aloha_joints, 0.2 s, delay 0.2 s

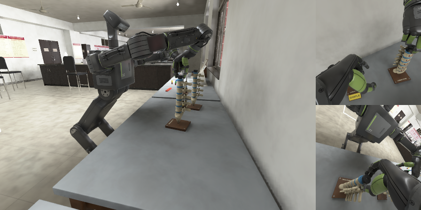R joints 104 23 -89 57 134 -114 -103, 482 -137 292, 0 1 -100, -87 50 0, 27, tips 15 26 124, 24 68 125, 6 67 124, -10 42 56, -22 41 51. L joints 98 48 -77 121 75 -70 80, 455 74 291, -3 -41 -91, -100 8 0, 32, tips 15 -14 124, 15 -79 125, 7 -44 74, -10 -40 66, -22 -40 59. Torso joints 378. Base. Camera 565 -941 391, -24 92 -31, 97 25 -1
[1.712, 0.846, -1.349, 2.111, 1.317, -1.230, 1.404, 0.34, 0.015, -0.014, 0.124, 0.015, -0.079, 0.125, 0.007, -0.044, 0.074, -0.010, -0.040, 0.066, -0.022, -0.040, 0.059, 1.807, 0.405, -1.557, 1.001, 2.341, -1.991, -1.806, 0.28, 0.015, 0.026, 0.124, 0.024, 0.068, 0.125, 0.006, 0.067, 0.124, -0.010, 0.042, 0.056, -0.022, 0.041, 0.051, 0.378, 0.000, 0.000, 0.000]

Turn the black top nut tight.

[1.711, 0.845, -1.349, 2.110, 1.317, -1.230, 1.404, 0.34, 0.015, -0.014, 0.125, 0.015, -0.079, 0.125, 0.007, -0.044, 0.074, -0.010, -0.040, 0.066, -0.022, -0.040, 0.059, 1.806, 0.415, -1.556, 1.011, 2.343, -1.976, -1.780, 0.24, 0.015, 0.030, 0.124, 0.024, 0.067, 0.125, 0.006, 0.067, 0.125, -0.010, 0.040, 0.066, -0.021, 0.039, 0.060, 0.378, 0.000, 0.000, 0.000]
